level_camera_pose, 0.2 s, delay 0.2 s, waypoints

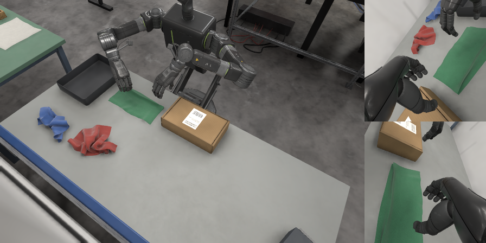R -267 916 915, 0 100 0, 52 0 -85, 61, tips 15 9 124, 21 85 125, 4 84 125, -13 85 121, -28 87 109. L -65 871 832, 0 100 0, 85 0 52, 61, tips 15 -9 124, 21 -85 126, 4 -84 125, -13 -85 122, -28 -87 109. Base. Camera 1883, 2 80 59, 100 -3 0
R433729479500600500552500415061t500500500i500500500m500500500r500500500l500500500 L484718458500600500585500552061t500500500i500500500m500500500r500500500l500500500 B500500500

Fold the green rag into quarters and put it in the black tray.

R435732478500600500557500418051t501505500i500496500m500498500r500499500l500498500 Lr500501500
